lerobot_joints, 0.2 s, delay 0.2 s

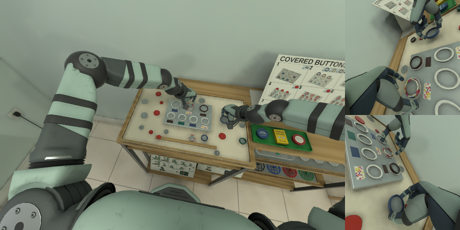R joints 112 45 44 111 27 17 -57, 517 -186 42, 0 0 -100, 91 41 0, 25, tips 13 12 105, 13 63 105, 5 36 59, -8 34 53. L joints 106 15 53 87 26 3 -55, 569 3 56, -1 -1 -100, -76 65 0, 37, tips 13 -5 105, 13 -73 105, 5 -37 61, -8 -34 54. Torso joints 753. Base. Head 10 57. Camera 124 10 622, 53 10 -84, 17 -98 0
{"right_j1.pos": 112.1, "right_j2.pos": 45.3, "right_j3.pos": 44.4, "right_j4.pos": 111.0, "right_j5.pos": 27.1, "right_j6.pos": 17.4, "right_j7.pos": -57.2, "right_grip.pos": 31, "right_thumb_x.pos": 12.8, "right_thumb_y.pos": 12.1, "right_thumb_z.pos": 104.6, "right_index_x.pos": 13.2, "right_index_y.pos": 63.4, "right_index_z.pos": 105.3, "right_middle_x.pos": 5.4, "right_middle_y.pos": 36.5, "right_middle_z.pos": 59.1, "right_ring_x.pos": -8.5, "right_ring_y.pos": 33.9, "right_ring_z.pos": 52.6, "left_j1.pos": 105.8, "left_j2.pos": 15.1, "left_j3.pos": 52.6, "left_j4.pos": 87.1, "left_j5.pos": 25.9, "left_j6.pos": 3.5, "left_j7.pos": -54.9, "left_grip.pos": 46, "left_thumb_x.pos": 12.8, "left_thumb_y.pos": -5.2, "left_thumb_z.pos": 104.6, "left_index_x.pos": 12.6, "left_index_y.pos": -73.2, "left_index_z.pos": 105.4, "left_middle_x.pos": 5.3, "left_middle_y.pos": -36.5, "left_middle_z.pos": 60.9, "left_ring_x.pos": -8.4, "left_ring_y.pos": -34.0, "left_ring_z.pos": 53.5, "t1.pos": 752.8, "forward.pos": 0.0, "left.pos": 0.0, "turn_left.pos": 0.0, "pan.pos": 10.0, "tilt.pos": 57.0}

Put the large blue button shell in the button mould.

{"right_j1.pos": 111.4, "right_j2.pos": 30.9, "right_j3.pos": 50.8, "right_j4.pos": 106.7, "right_j5.pos": 33.7, "right_j6.pos": 17.8, "right_j7.pos": -43.9, "right_grip.pos": 12, "right_thumb_x.pos": 13.7, "right_thumb_y.pos": 24.9, "right_thumb_z.pos": 102.5, "right_index_x.pos": 13.7, "right_index_y.pos": 51.7, "right_index_z.pos": 103.3, "right_middle_x.pos": 5.5, "right_middle_y.pos": 36.5, "right_middle_z.pos": 54.9, "right_ring_x.pos": -8.5, "right_ring_y.pos": 33.9, "right_ring_z.pos": 50.6, "left_j1.pos": 110.0, "left_j2.pos": 25.6, "left_j3.pos": 51.1, "left_j4.pos": 98.2, "left_j5.pos": 25.8, "left_j6.pos": 5.3, "left_j7.pos": -57.8, "left_grip.pos": 46, "left_thumb_x.pos": 12.7, "left_thumb_y.pos": -5.5, "left_thumb_z.pos": 104.6, "left_index_x.pos": 12.4, "left_index_y.pos": -73.7, "left_index_z.pos": 105.4, "left_middle_x.pos": 5.3, "left_middle_y.pos": -37.0, "left_middle_z.pos": 62.2, "left_ring_x.pos": -8.4, "left_ring_y.pos": -33.5, "left_ring_z.pos": 55.7, "t1.pos": 752.3, "forward.pos": -0.2, "left.pos": 0.1, "turn_left.pos": 0.0, "pan.pos": 10.0, "tilt.pos": 57.0}
